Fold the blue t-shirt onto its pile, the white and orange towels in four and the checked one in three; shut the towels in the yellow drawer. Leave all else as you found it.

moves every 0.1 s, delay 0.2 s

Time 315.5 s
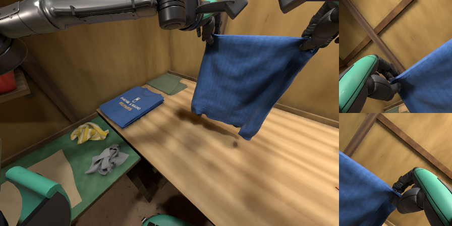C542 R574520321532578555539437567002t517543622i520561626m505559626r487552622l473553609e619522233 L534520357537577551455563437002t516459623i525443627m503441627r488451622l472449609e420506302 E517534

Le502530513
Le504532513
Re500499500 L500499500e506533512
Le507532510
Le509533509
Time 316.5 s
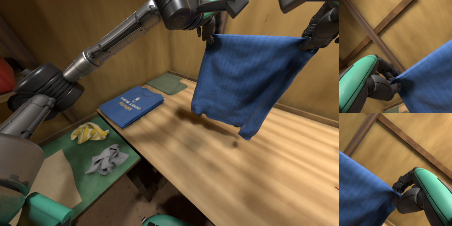C542 R574520321532578555539437567002t517543622i520561626m505559626r487552622l473553609e619522233 L534520357537578551455563437002t516459623i525443627m503441627r488451622l472449609e427535312 E517534

L500499499e520529500
Le511516500
hold
hold
hold
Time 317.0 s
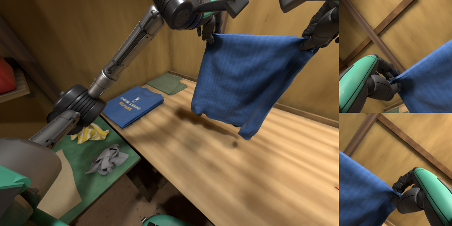C542 R574520321531578555539437567002t517543622i520561626m505559626r487552622l473553609e619521233 L533520357537577551455563437002t516459623i525443627m503441627r488451622l472449609e436550312 E517534

hold
hold
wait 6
R497499502 L497499503500499500500
R493498505501499500500 L493499506501498500500
R487498511502497500500 L486498511502497501500
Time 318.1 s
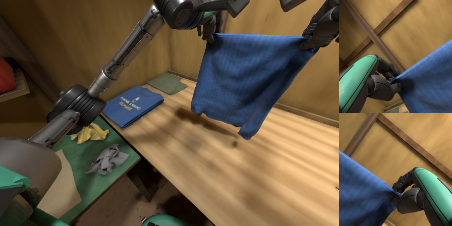C542 R574519321532578555539437567002t517543622i520561626m505559626r487552622l473553609e619522233 L534520357537577552455563437002t516459623i525443627m503441627r488451622l472449609e436550313 E517534

R481497516503496501500 L481497515503495501500
R477496519504496501500 L478496518504494501500
R476496520504495501500 L476496520504493502500
R475496521504495501500e489496519 L475496521504493502500
R475496521504495501500e487495520 L475496521505493502500
